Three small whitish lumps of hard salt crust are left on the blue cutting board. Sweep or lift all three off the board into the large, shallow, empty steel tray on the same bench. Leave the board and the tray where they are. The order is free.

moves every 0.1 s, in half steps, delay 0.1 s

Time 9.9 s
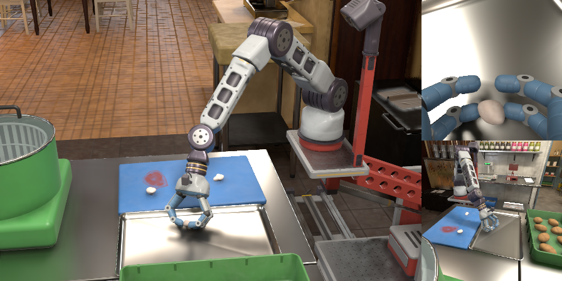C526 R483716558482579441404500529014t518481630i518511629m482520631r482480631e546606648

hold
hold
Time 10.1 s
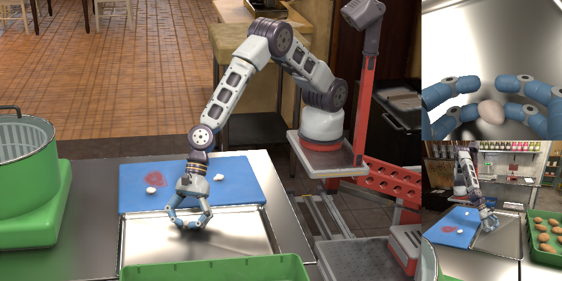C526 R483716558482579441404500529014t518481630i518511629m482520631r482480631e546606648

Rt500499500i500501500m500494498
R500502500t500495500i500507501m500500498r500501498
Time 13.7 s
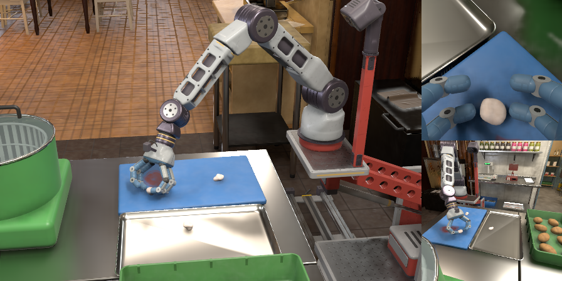C526 R453711598467579448415500553039t518471631i518526630m482527631r482474630e537600668

Rt500510500i500489500m500489500r500511500
Rt500508500i500495500m500500499r500500499
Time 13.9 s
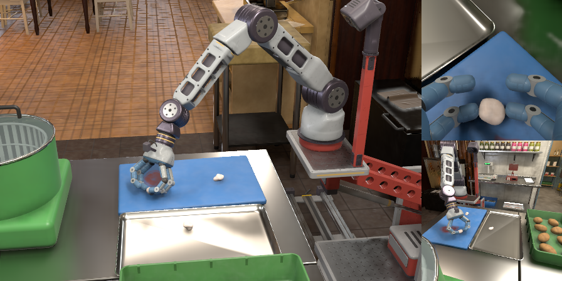C526 R453711599467579448415500553024t518479631i518519631m482522632r482479631e536600668

Rt500507500i500495500r500499499
Rt500495499i500498499m500494497r500505498
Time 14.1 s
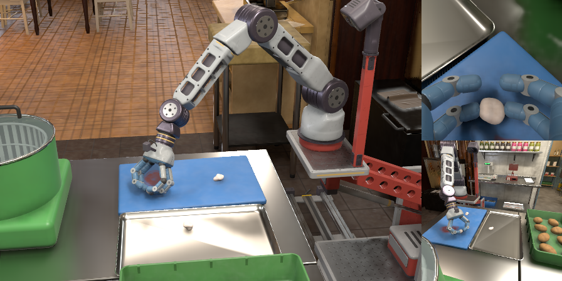C526 R453711599467579448415500553015t518484631i518515631m482522632r482478632e536600668

R500500498t500495498i500496497m500490497r500509497
Ri500497497r500509497
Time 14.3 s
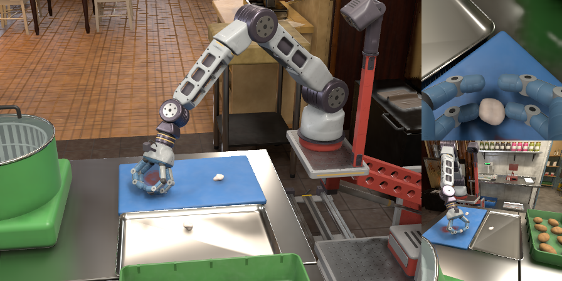C526 R453711598467579448415500553013t518485631i518514631m482522631r482478631e536600668

hold
R500492500i500499500
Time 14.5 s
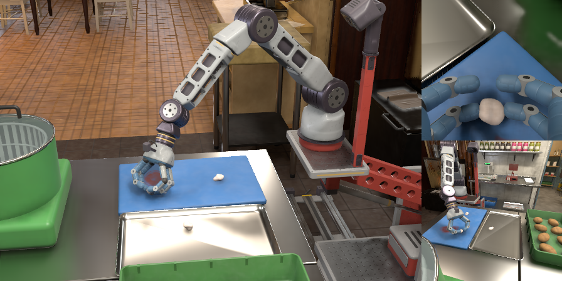C526 R453711598467579448415500553015t518480629i518512628m482521631r482479631e537601668

R502480500
R506470497
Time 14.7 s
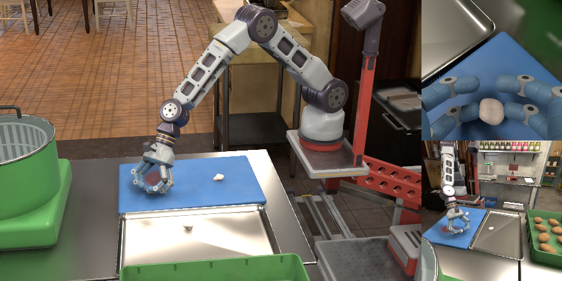C526 R453710598467579448415500553015t518480629i518511628m482521631r482479631e537600668

R511466493500498500500
R511472493
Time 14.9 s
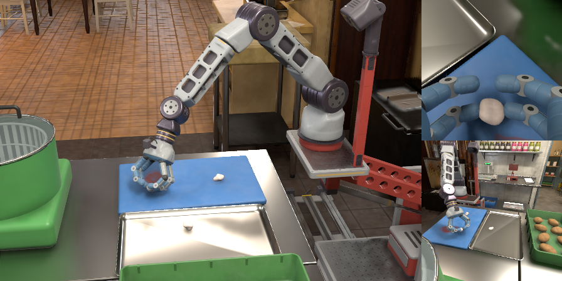C526 R453707598467579448415500553015t518480629i518511628m482521631r482479631e538599668

R506486497500498500500
hold
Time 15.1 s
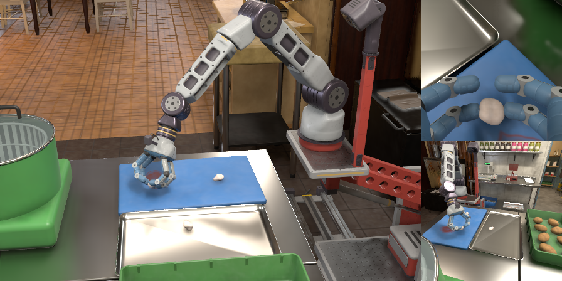C526 R455704597468579447415500552015t518480629i518511628m482521631r482479631e540597669

hold
hold
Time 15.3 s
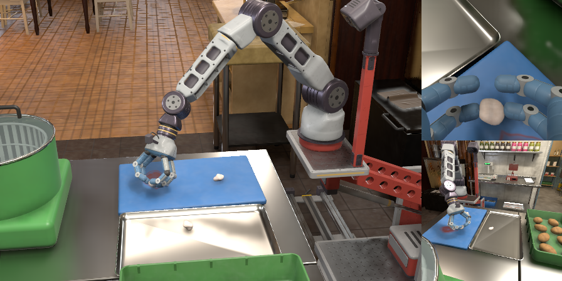C526 R455704597468579447414500552015t518480629i518511628m482521631r482479631e540597669

R500498498
R511490491500496500500
R529480480500494498500
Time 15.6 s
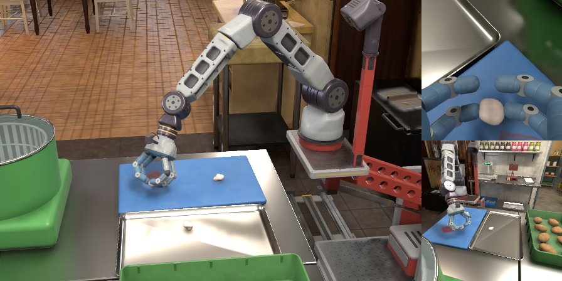C526 R455704597468579447414500552015t518480629i518511628m482521631r482479631e540597669

R556478463500488498500
R578482446500484500500
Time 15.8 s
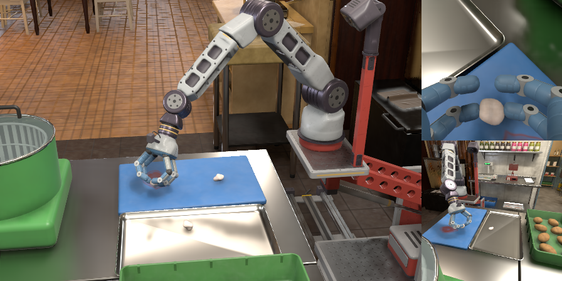C526 R457702595469579447413500550015t518480629i518511628m482521631r482479631e542596669

R591488438500482500500
R598496435500484500500
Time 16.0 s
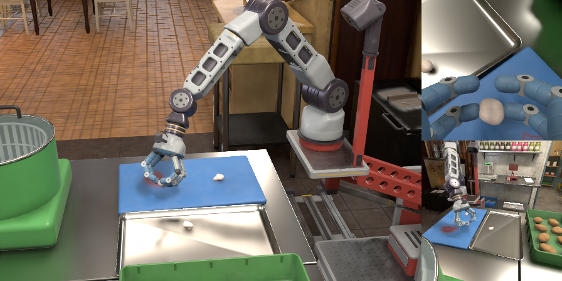C526 R465700590472579445411500545015t518480629i518511628m482521631r482479631e545593667

R598498435500482500500
R596500435500482500500
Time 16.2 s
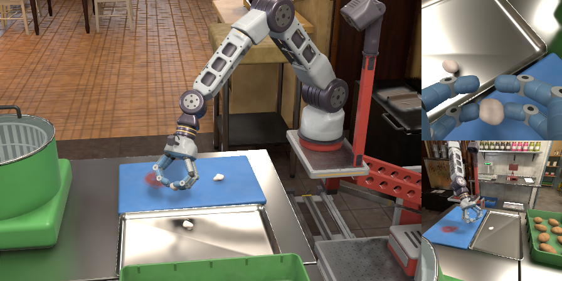C526 R475699583476579444408500540015t518480629i518511628m482521631r482479631e550592665

R594502434500482500500
R596506435500482498500
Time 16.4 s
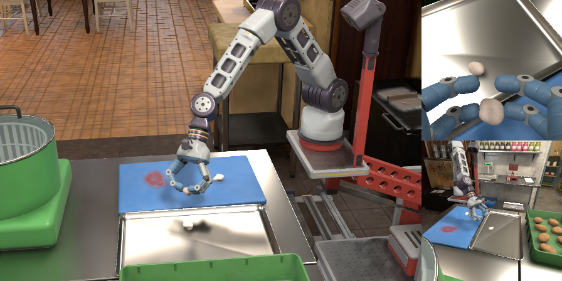C526 R487699575480579442405500533015t518480629i518511628m482521631r482479631e555590661

R593522438500482498500
R584538445500484500500
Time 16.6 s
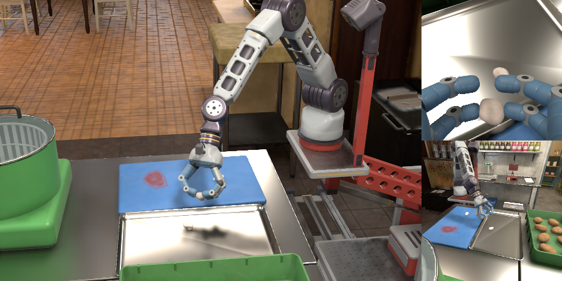C526 R495700570483579441404500528015t518480629i518511628m482521631r482479631e557590659

R560556460498488500500
R534560476498492500500
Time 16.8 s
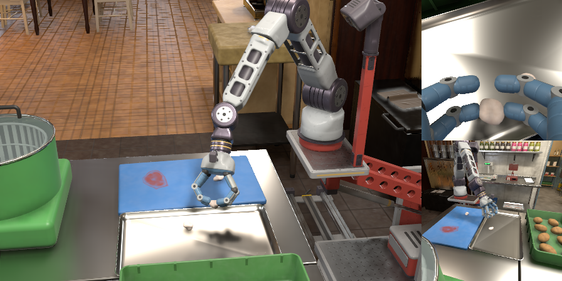C526 R504704564486579441403500522015t518480629i518511628m482521631r482479631e559591655

R513554492
R505532497500498500500
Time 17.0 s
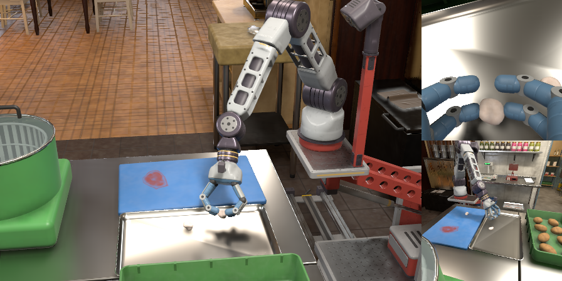C526 R508710561488579440402500520015t518480629i518511628m482521631r482479631e559594652

R500516500
hold
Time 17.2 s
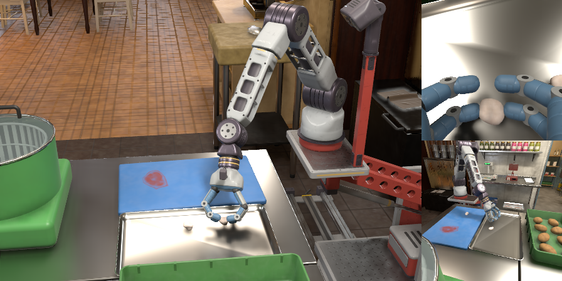C526 R508714561488579440402500519015t518480629i518511628m482521631r482479631e558596650

hold
hold
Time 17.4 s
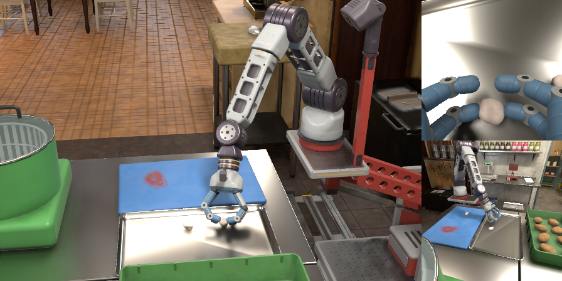C526 R508714561488579440402500519015t518480629i518511628m482521631r482479631e557596650

hold
Ri500501500m500493497r500507497
R500502500t500496501i500507501m500499498r500501498
Rt500491501i500516502m500506499r500494499
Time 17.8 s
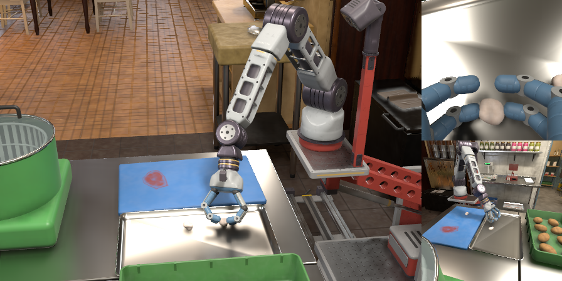C526 R508714561488579440402500519015t518480629i518512628m482521631r482479631e557596650

Rt500490502i500518502m500510499r500490500
Rt500493501m500510500r500490500
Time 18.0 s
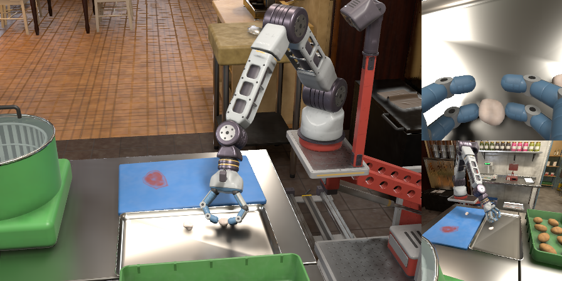C526 R508715561488579439402500519031t518474630i518521630m482524631r482476630e557596649

Rm500505500r500494500
Rr500498500
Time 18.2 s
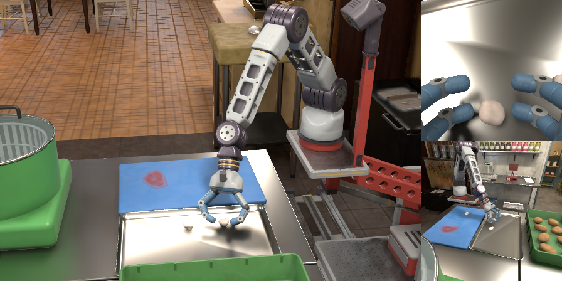C526 R508715561488579440402500519043t518470631i518529631m482530631r482470630e557596649

R500490500
R500476500
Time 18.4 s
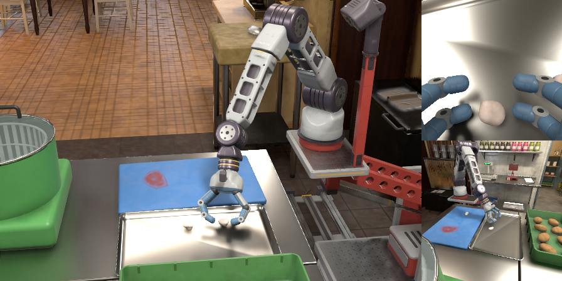C526 R508714561488579440402500519045t518469631i518530631m482531631r482469630e557596649

R500456514500504500500
R499440536500506500500
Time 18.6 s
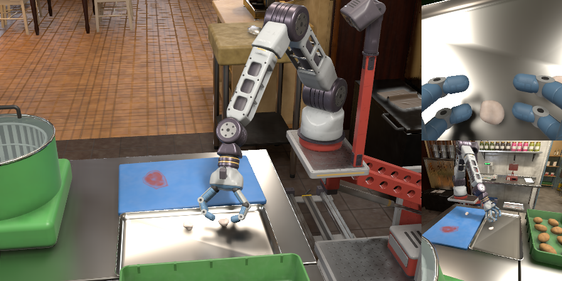C526 R508711561488579440402500519045t518469631i518531631m482531631r482469630e558595650

R497440566502508498500
R495460590502512498500
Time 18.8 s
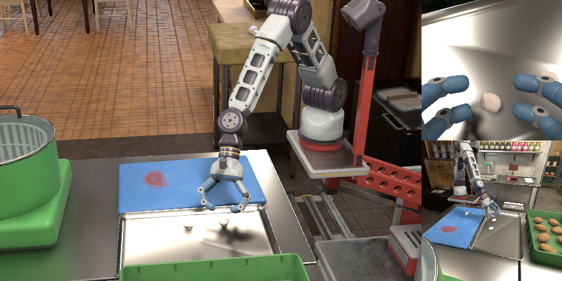C526 R508705565487579440402500521045t518469631i518531631m482531631r482469630e560591654

R495480606502514498500
R497492611502514500500
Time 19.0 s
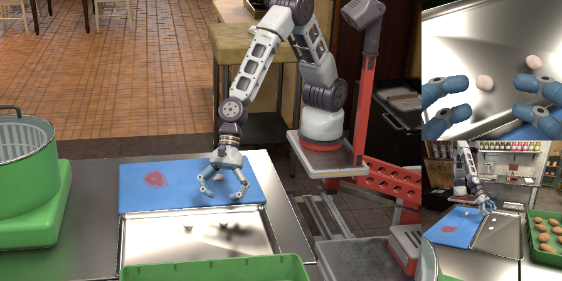C526 R508701575485579441403500526046t518469631i518531631m482531631r482469630e563586661

R495500610502514500500
R497502611502514498500
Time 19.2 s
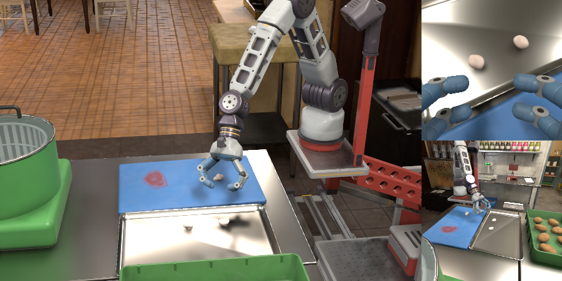C526 R507700587482579442405500531046t518469631i518531631m482531631r482469630e565582667

R495504610504514499500
R497506609504514499500
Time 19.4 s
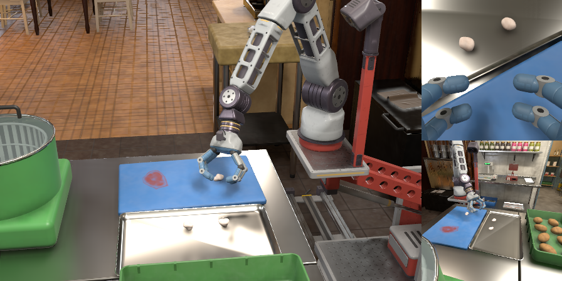C526 R507701598479580443406501535046t518469631i518531631m482531631r482469630e566579673

R497512596502512498500
R497516580502510498500
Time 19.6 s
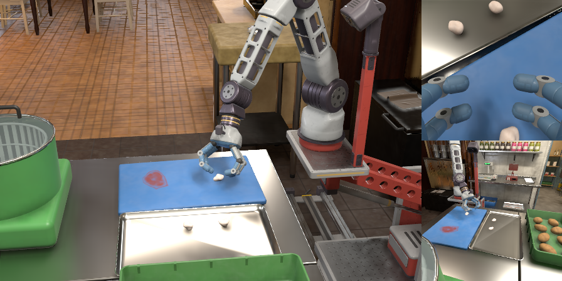C526 R506701609477580445408501540046t518469631i518531631m482531631r482469630e568577678

R499520552502506500500
R500522526502504500500
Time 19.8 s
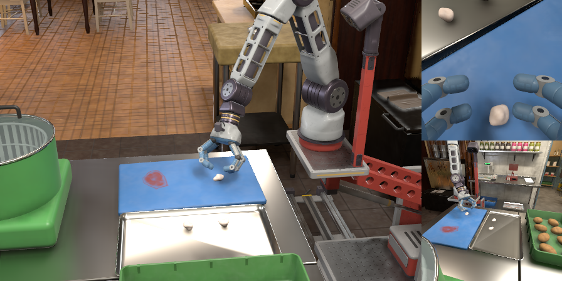C526 R506703617475581446410501543046t518469631i518531631m482531631r482469630e568576682

R499518508
hold
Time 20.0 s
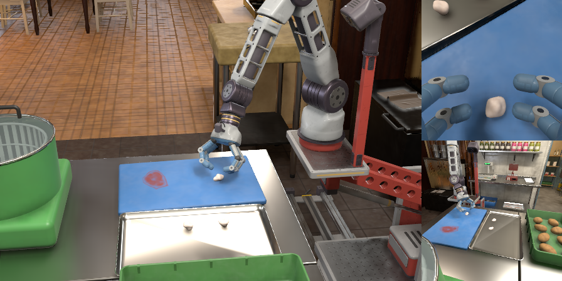C526 R506705619475581447410500544046t518469631i518531631m482531631r482469630e567576682

hold
R500502500
R498508498
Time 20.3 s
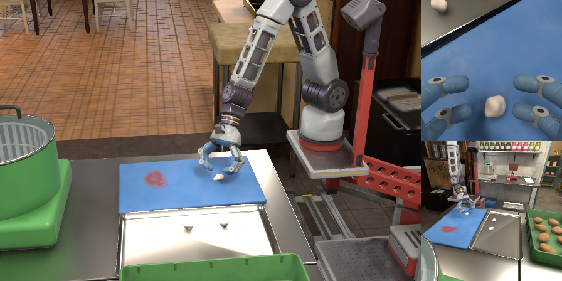C526 R506706619475581447410500544046t518469631i518531631m482531631r482469630e566576682

R496518497
R496526497
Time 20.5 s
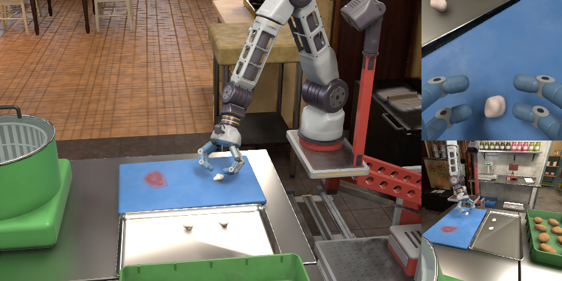C526 R506706619475581447410500544046t518469631i518531631m482531631r482469630e566577681

R496528497i500498500m500498500r500501500
R498522498t500499501i500499500m500499500
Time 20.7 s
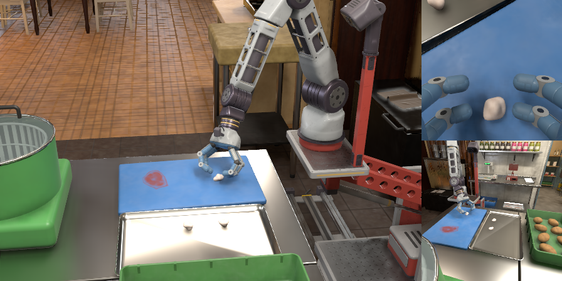C526 R505709618475581447410500544046t518469631i518531631m482531631r482469630e564578680

R500516500t500501500i500496499m500496499r500504499
R500508502t500500499i500499500m500499500r500501500
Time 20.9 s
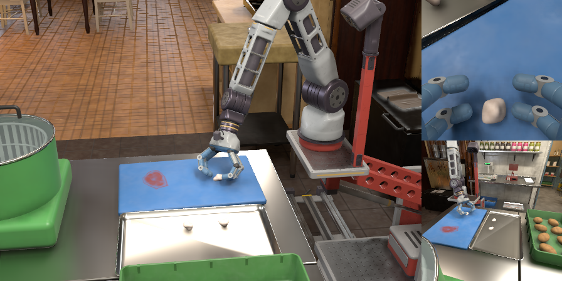C526 R505712618475581447410500544045t518469631i518529631m482530631r482470630e561580678

R498502502t500504499i500496500m500496500r500504500
Rt500507500i500493501m500493501r500506501
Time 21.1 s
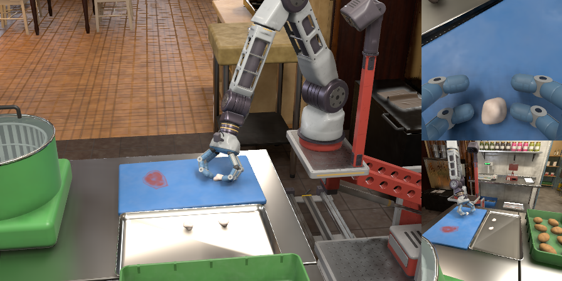C526 R505712618475581447410500544043t518469631i518528630m482528630r482471630e561580678

R498500500t500509500i500490500m500490500r500509500
Rt500510500i500489500m500489500r500511500
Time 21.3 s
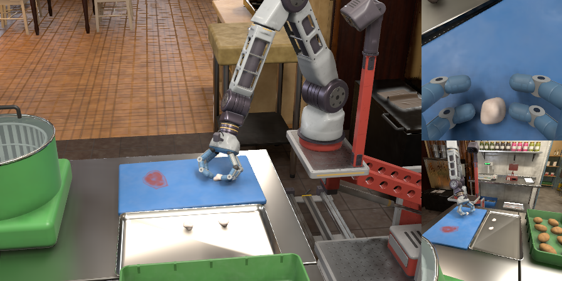C526 R505712618474581447410500544037t518473631i518525631m482526630r482474630e561580678

Rt500509500i500493500m500490500r500512500
Rt500507500i500495500m500500501r500499500
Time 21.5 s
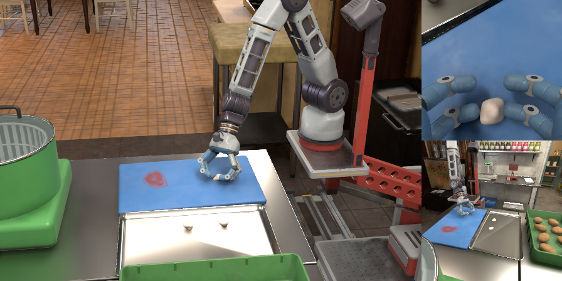C526 R505712618475581447410500544024t518479631i518519631m482519630r482480630e561580678

Ri500498500m500499500r500501500
Rt500495499i500497498m500495497r500504497
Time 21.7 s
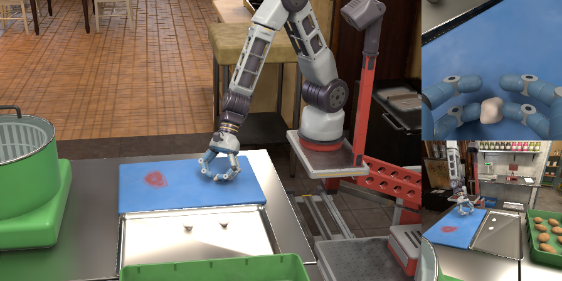C526 R505712618474581447410500544015t518484631i518515631m482518632r482481631e561580678

Rt500495498i500496497m500493497r500508497
Rr500507497
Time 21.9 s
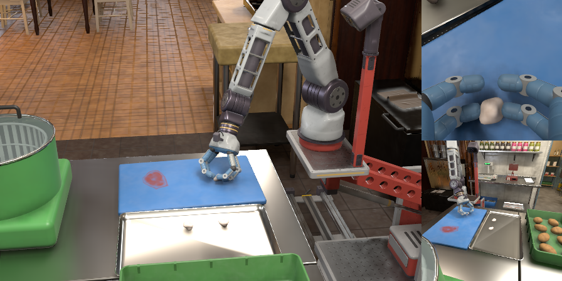C526 R505712618474581447410500544014t518484630i518514630m482518631r482480631e561580678

R500494500i500498499
R500484500r500506498
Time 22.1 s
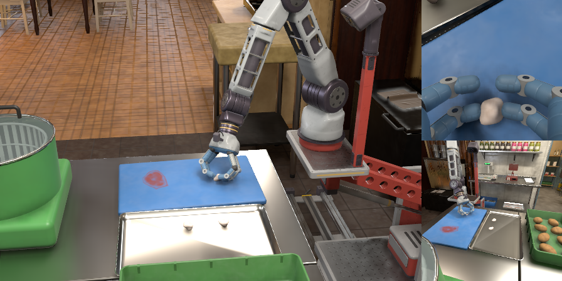C526 R505712618474581447410500544015t518480629i518511628m482518631r482481630e561580678

R501470496498498500500
R502464488
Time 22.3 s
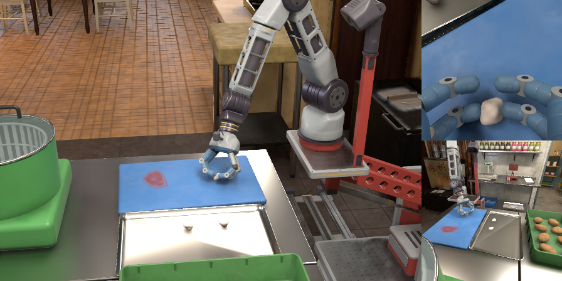C526 R505711618475581447410500544014t518480629i518511628m482518631r482481630e562579679

R502472486500498500500
R501486492
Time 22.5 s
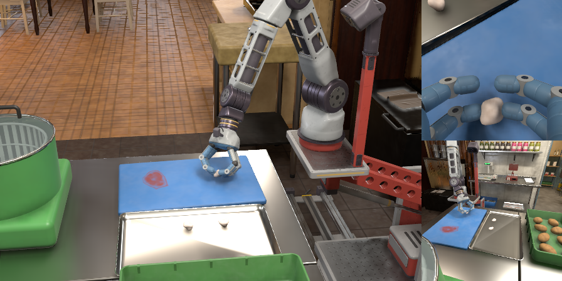C526 R505707617475581446410501543014t518480629i518511628m482518631r482482630e564578680

hold
hold
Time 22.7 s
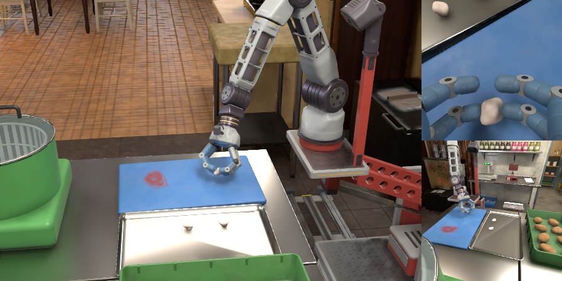C526 R505705616475581447410500543014t518480629i518511628m482518631r482482630e566577681

hold
R501498496
R502490484500498500500
